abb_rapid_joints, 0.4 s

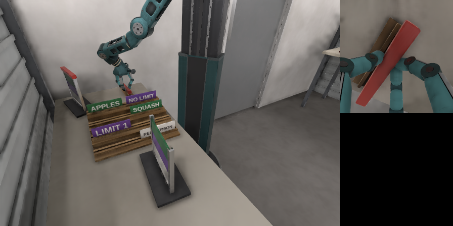R joints 78 32 38 -29 -98 -47, 113 -396 46, 2 2 -100, 88 -47 1, 11, tips 0 -29 153, 5 3 151, -6 3 146. Torso joints 838. Base. Camera 828 346 519, -72 -42 -56, -50 87 -1
MoveAbsJ [78.1,31.8,38.1,-28.7,-97.8,-47.1], vmax, fine, tool0;
g_MoveTo 11.2;
Set_thumb [0.0,-29.0,153.4];
Set_index [5.2,3.0,151.2];
Set_middle [-5.8,3.3,146.1];
Set_torso [837.6];
Set_base [0.0,0.0,0.0];

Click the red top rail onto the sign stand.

MoveAbsJ [70.6,27.1,58.8,-26.4,-106.4,-74.1], vmax, fine, tool0;
g_MoveTo 30.0;
Set_thumb [0.0,13.0,127.4];
Set_index [-29.8,-20.0,112.2];
Set_middle [17.2,-12.6,125.0];
Set_base [-0.1,0.0,0.0];
